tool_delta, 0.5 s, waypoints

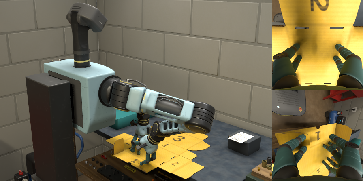R 10 770 1430, -43 79 43, -56 -61 56, 59, tips 19 -38 131, 19 38 131, -19 38 131, -19 -38 131. L 29 803 1572, 0 100 0, 71 0 70, 90, tips 18 53 131, 19 -54 131, -19 -53 131, -19 53 131. Base. Camera 1669, 0 30 95, 100 1 0

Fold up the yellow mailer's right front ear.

R499500503500500500501t500498500i500500500m500501500r500499500 L501500504500500500499t500501500i500501500m500500500r500500500 B500500500
